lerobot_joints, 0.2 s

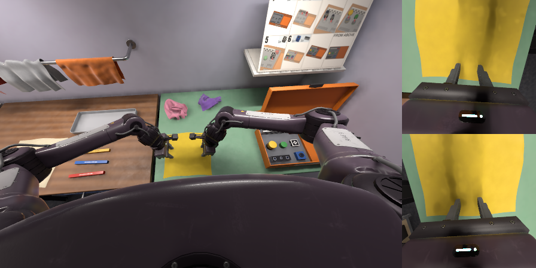R joints 55 35 -90 100 -61 -24 56, 377 -44 30, 1 24 -97, 100 -3 0, 40. L joints 50 48 -81 102 -62 -20 41, 384 128 29, -1 -25 -97, -100 3 0, 40. Torso joints 798. Base. Head -6 62. Camera 120 -6 709, 47 -5 -88, -10 -99 0
{"right_j1.pos": 55.3, "right_j2.pos": 34.9, "right_j3.pos": -89.5, "right_j4.pos": 100.3, "right_j5.pos": -60.5, "right_j6.pos": -24.1, "right_j7.pos": 56.0, "right_grip.pos": 37, "left_j1.pos": 49.5, "left_j2.pos": 47.6, "left_j3.pos": -81.3, "left_j4.pos": 102.4, "left_j5.pos": -61.8, "left_j6.pos": -20.0, "left_j7.pos": 41.4, "left_grip.pos": 37, "t1.pos": 797.6, "forward.pos": 0.0, "left.pos": 0.0, "turn_left.pos": 0.0, "pan.pos": -5.8, "tilt.pos": 61.8}

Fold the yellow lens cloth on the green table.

{"right_j1.pos": 54.6, "right_j2.pos": 34.7, "right_j3.pos": -89.9, "right_j4.pos": 99.2, "right_j5.pos": -59.1, "right_j6.pos": -24.3, "right_j7.pos": 54.7, "right_grip.pos": 37, "left_j1.pos": 48.8, "left_j2.pos": 47.3, "left_j3.pos": -81.7, "left_j4.pos": 101.4, "left_j5.pos": -60.5, "left_j6.pos": -20.3, "left_j7.pos": 40.2, "left_grip.pos": 37, "t1.pos": 797.7, "forward.pos": 0.1, "left.pos": -0.1, "turn_left.pos": 0.0, "pan.pos": -5.8, "tilt.pos": 61.8}
